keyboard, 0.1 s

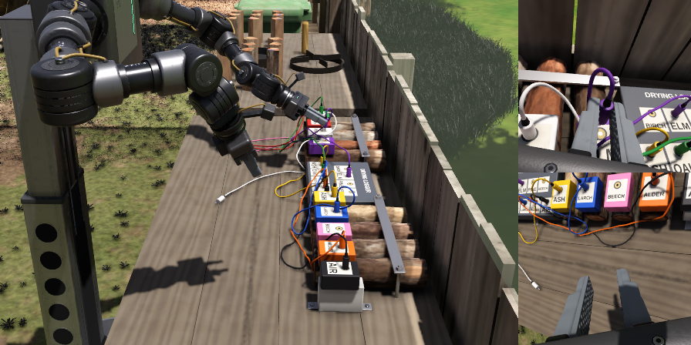R -15 556 1252, 35 85 40, 30 30 -90, 27. L 199 688 1891, 86 46 -21, -24 -1 -97, 13. Base. Camera 1701, 0 42 91, 100 0 0

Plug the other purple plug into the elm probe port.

L> f6 s1 x13
